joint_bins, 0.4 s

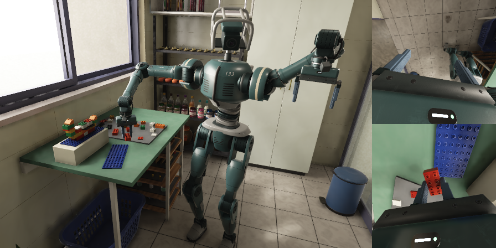R joints 93 78 -120 101 -94 65 -31, 380 -435 70, -2 0 -100, 82 -57 -2, 30. L joints 10 128 -1 94 128 -97 2, 333 479 451, 0 0 -100, 0 -100 0, 110. Torso joints 464. Base. Camera 1275 559 679, -78 -51 -37, -56 83 4

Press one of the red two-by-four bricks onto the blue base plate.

118 54 135 53 165 126 159 46 127 129 129 126 129 127 127 255 125 128 128 128
